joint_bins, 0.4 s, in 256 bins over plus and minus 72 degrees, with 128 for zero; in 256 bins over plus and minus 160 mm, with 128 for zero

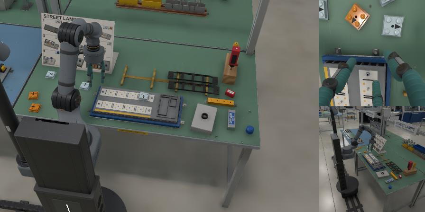R joints -25 32 22 109 -19 69 22, 490 30 100, -17 2 -99, 74 67 -11, 64. Torso joints 688. Base. Camera -782 -449 1453, 65 6 -76, 14 -99 3

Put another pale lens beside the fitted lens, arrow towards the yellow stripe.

120 107 139 111 120 143 109 127 128 128 128 128
